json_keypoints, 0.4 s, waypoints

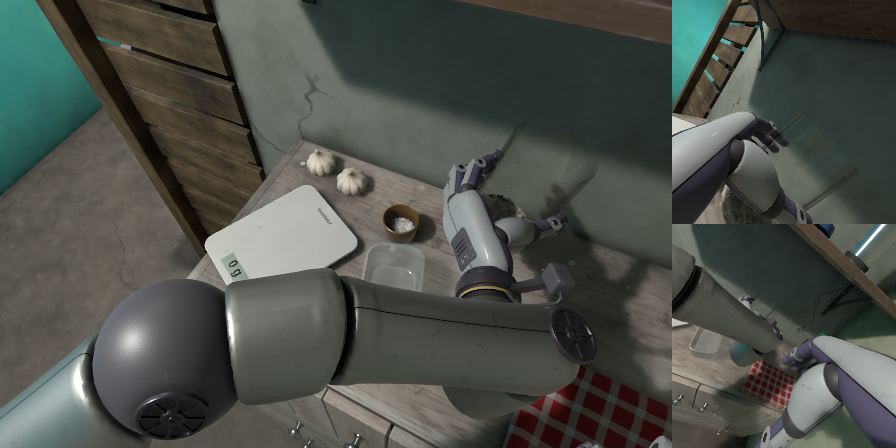R 508 0 313, 0 0 -100, 93 38 0, 106, tips 16 -12 136, 28 115 137, 6 116 138, -18 116 134. L 757 291 182, 93 25 -27, 22 -96 -16, 91, tips 16 7 136, 27 -100 138, 5 -100 138, -16 -102 134. Camera 421 58 646, 20 54 -82, 89 -45 -8
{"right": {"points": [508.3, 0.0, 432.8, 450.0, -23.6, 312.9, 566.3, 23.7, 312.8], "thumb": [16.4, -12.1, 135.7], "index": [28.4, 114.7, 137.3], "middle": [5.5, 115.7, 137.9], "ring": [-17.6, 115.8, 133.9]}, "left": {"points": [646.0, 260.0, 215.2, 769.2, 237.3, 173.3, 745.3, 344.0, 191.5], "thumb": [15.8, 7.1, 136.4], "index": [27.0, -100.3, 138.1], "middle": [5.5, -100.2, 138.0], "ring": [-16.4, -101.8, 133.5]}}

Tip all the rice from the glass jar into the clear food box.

{"right": {"points": [508.0, 0.0, 433.0, 449.8, -23.6, 313.0, 566.2, 23.7, 313.0]}, "left": {"points": [578.8, 278.5, 248.2, 686.7, 271.8, 177.4, 673.2, 359.7, 213.7], "thumb": [19.9, -27.3, 138.4], "index": [25.1, -80.2, 138.0], "middle": [5.5, -87.7, 136.8], "ring": [-15.4, -94.4, 133.6]}}
